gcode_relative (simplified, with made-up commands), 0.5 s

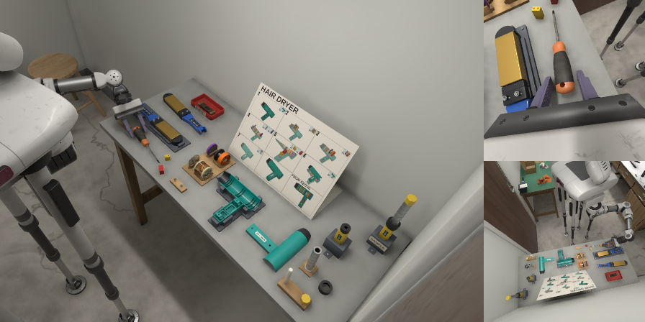R 580 -1 17, -30 -63 -72, -90 43 0, 47. Base. Camera -140 -793 1021, 60 27 -75, 48 -87 7

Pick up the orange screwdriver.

G91 G1 X0.0 Y0.0 Z0.0 A0.0 B0.0 C0.0 S34.1
